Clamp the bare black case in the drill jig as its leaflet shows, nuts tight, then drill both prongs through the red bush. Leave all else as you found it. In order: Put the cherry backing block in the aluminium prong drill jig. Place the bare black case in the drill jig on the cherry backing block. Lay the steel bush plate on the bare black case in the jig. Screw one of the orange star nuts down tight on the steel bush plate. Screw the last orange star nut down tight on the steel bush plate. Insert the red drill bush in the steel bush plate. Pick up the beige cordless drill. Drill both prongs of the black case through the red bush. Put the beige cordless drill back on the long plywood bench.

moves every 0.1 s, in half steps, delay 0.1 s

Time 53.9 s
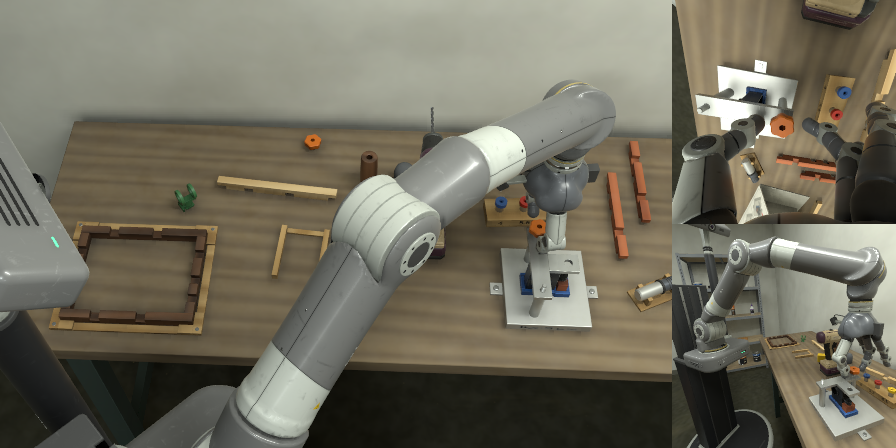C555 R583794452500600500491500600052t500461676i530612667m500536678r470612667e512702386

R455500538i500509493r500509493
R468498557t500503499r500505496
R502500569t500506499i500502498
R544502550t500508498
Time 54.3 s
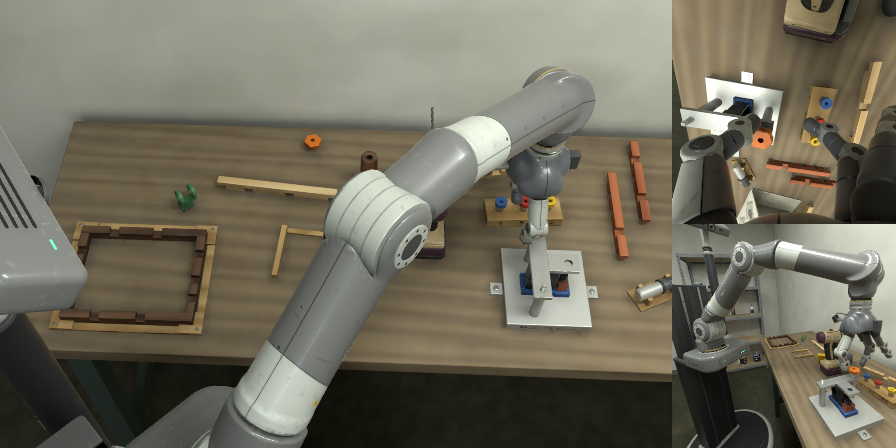C555 R577794458500600500491500600058t500456677i530623659m500537678r470624658e510704390

R571502512t500508499
R561502468500498500500
R537502440
R497502432t500493502
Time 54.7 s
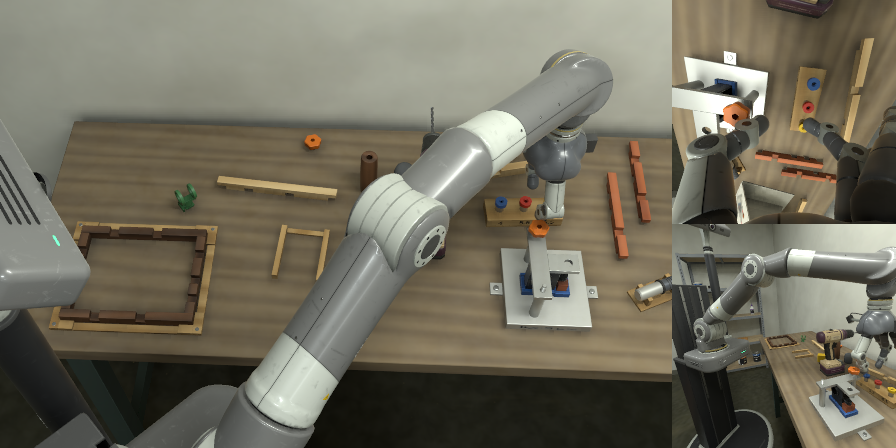C555 R586794465500600500491500600043t500470674i530624657m500537678r470624657e517714395

R458504441t500486503
R428502484t500484503
R429498532t500491501
R465502560
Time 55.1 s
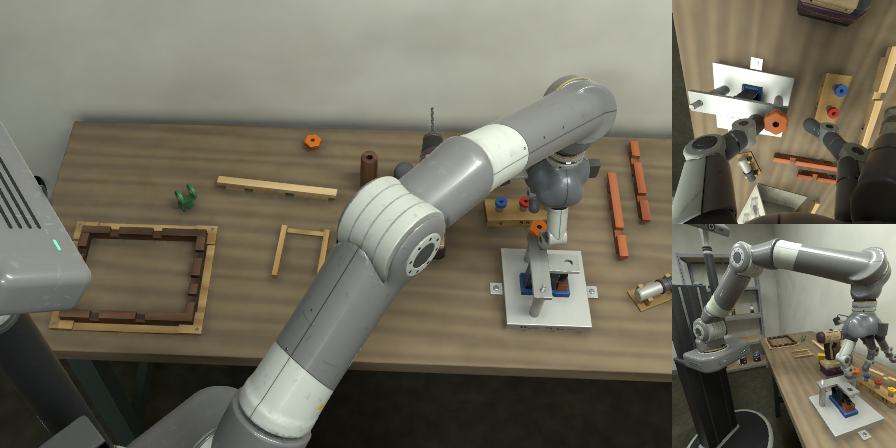C555 R584794453500600500491500600051t500463676i530624657m500537678r470624657e512703387

R503502565
R542500546t500506499
R574500515t500508499
R570502467t500504500
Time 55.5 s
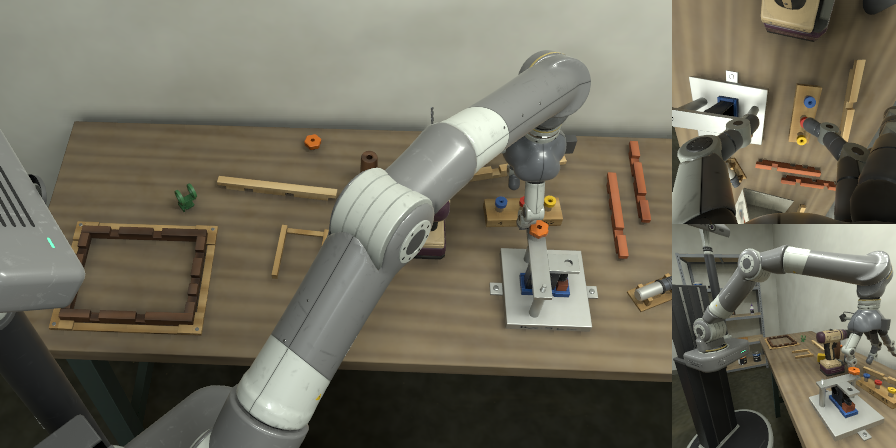C555 R578794467500600500492500600056t500458676i530624657m500537678r470625657e513710394

R543504434
R500502429t500493502e481448460
R457504443t500487503
R429502488t500488502
